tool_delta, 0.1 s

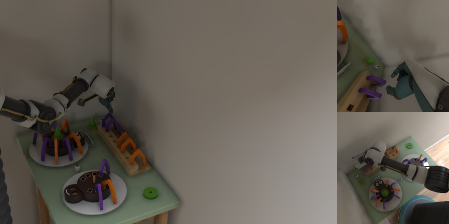R -183 1026 1605, 35 91 23, -46 -5 88, 14, tips 15 26 124, 15 68 125, 6 43 74, -10 40 66, -21 39 59. Base. Camera 1156, 4 54 84, 100 -7 0

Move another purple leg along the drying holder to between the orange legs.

R501499499500500500499t500499500i500500500m500500500r500500500l500500500 B500500500
